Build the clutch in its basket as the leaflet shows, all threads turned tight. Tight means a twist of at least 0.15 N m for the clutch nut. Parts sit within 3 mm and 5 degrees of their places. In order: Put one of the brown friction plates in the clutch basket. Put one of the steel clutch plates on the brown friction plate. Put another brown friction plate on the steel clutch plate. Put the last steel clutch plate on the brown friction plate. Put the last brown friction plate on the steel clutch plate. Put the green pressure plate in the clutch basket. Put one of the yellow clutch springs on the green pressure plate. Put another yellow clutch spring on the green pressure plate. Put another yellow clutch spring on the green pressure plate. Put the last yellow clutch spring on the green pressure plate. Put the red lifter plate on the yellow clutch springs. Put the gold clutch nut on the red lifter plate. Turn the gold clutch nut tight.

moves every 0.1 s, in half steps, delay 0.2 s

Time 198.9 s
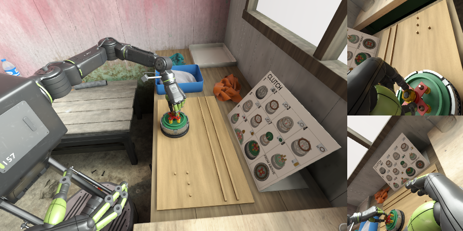C543 R455584291512512599596523485096t515488623i521606624m504606625r487607622l472604602e381633227 L494639402500600500438500579013t516473624i516434625m507455564r490457556l478458552e415583459

L497496500499422498500
L497498500500420500500i499501500
L499498498500418500500
L499496498499412498500
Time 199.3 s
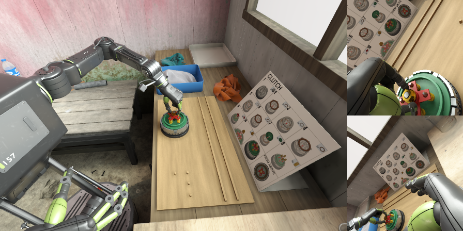C543 R455584291512512599596523485096t515488623i521606624m504606625r487607622l472604602e381633228 L493639402500600500405500531013t516473624i515435625m507455564r490457556l478458552e413583459

L500496500499404498500i500501500
Re502500499 L500498500500400500500e578496457
L499498498500400500500r500500501
L500494500500400500500m500500501
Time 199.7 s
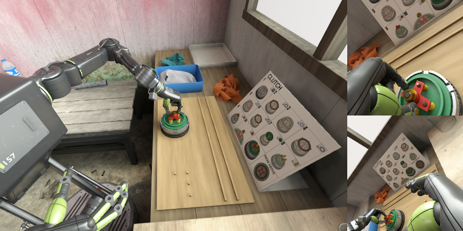C543 R455584291512512599596523485096t515488623i521606624m504606625r487607622l472604602e381633227 L493639402500600499407500463013t516473624i515435625m507455564r490457556l478458552e426584453

L497498500498406501500i500499500m500500502r500502503l501502503
L496498498500440500500t499500500m500502505r500501503l501501502e545496463
L496498498501480502500m500501504l501502505
L496498501r500502504
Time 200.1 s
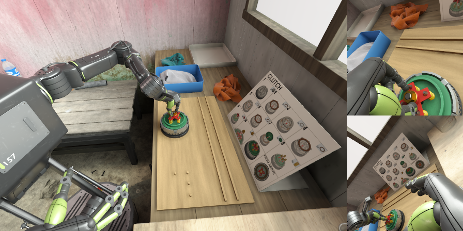C543 R455584291512512599596523485096t515488623i521606624m504606625r487607622l472604602e381633227 L494639402501600500454500411013t516473624i515434625m507456566r490458559l478460554e440583443

Lm500501504r500502504l500501504
Lt499495500i500504500m499500506r500501505l500500503
Lt500495500
Lt500498500i500505500
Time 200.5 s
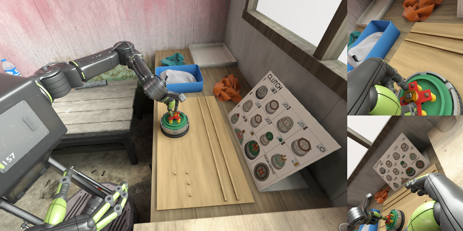C543 R455584291512512599596523485096t515488623i521606624m504606625r487607622l472604602e380633227 L493639402500600500455500410013t515473624i515434625m507457570r490460563l478461558e440583443

L499498498500502500500t500501500i500505500
L499498498500506500500t500499500i500501500
L499498498500518500500t501491498i501506498m500500499
L499498498500534500500t501490498m500500497r500500498l501500498
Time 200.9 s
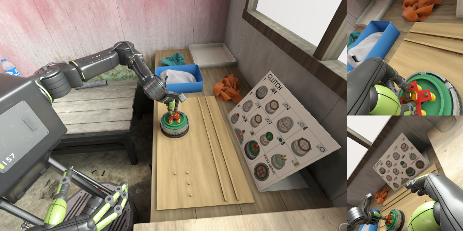C543 R455584291512512599596523485096t515488623i521606624m504606625r487607622l472604602e380633227 L493639402500600500454500411010t515472625i515438626m506456574r490460566l478461559e440583443

L497498497500562500500i501507498r500500497
L499500498500588500500t501492498i501507498m500500497l501500497
L497500500500600500500t501491498i502509498m500500497r500500497
L496500498500602500500t501490497i502510497m500500497l500500498
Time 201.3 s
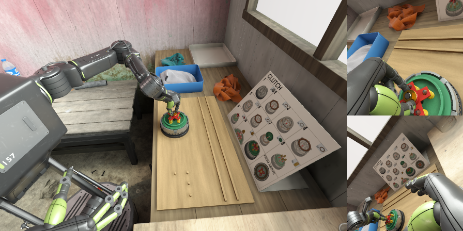C543 R455584291512512599596523485096t515488623i521606624m504606625r487607622l472604602e380633227 L493638402500600500426500433006t515469624i515438625m506456572r490460563l479461558e430583451

L497500497502598499500t500489497i502511497m500500497r500499498l500499498
L497500497500592500500t500488496i502513496r500499498
L497500497500584500500t500487496i502514495m500500498l500499498
L496500498500578500500t501486496i502515495m500500498r499499498e478506508
